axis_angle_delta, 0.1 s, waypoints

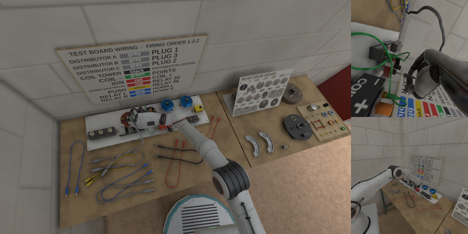R 811 487 137, 75 60 -28, -58 80 14, 0, tips 23 53 155, 26 80 156, 9 64 89, -14 61 80, -31 59 73. Base. Camera 360 365 989, 43 -14 -89, -9 -99 11

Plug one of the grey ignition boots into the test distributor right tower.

position: 0.0 0.1 0.0; rotation: 0.88 -0.41 -0.23 0.1; gripper: 0.0; thumb: 0.4 2.1 -1.1; index: 0.4 -2.0 -1.1; ring: 0.0 0.0 0.0; little: 0.1 -0.1 0.0
base: 0.0 0.0 0.0
